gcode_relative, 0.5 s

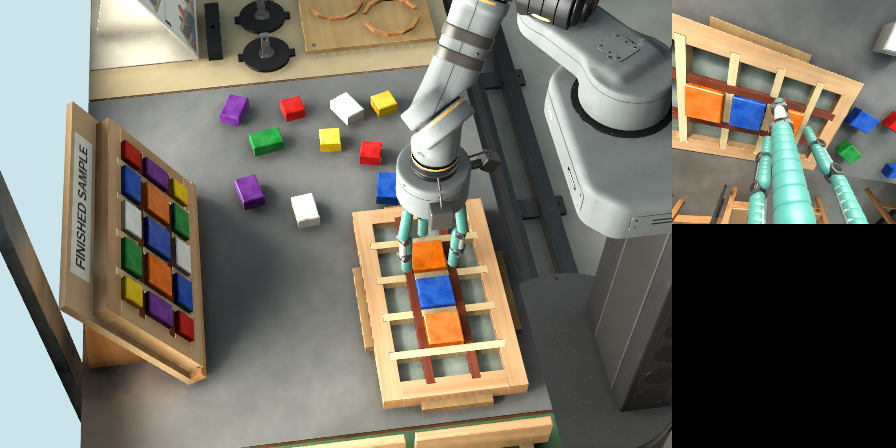R 372 142 48, 0 0 -100, 87 -50 0, 64. Base. Camera 590 1051 1351, -5 -60 -80, -99 12 -2

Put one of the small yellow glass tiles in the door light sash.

G91 G1 X41.5 Y-106.4 Z17.2 A0.0 B-0.2 C-1.0 S64.3
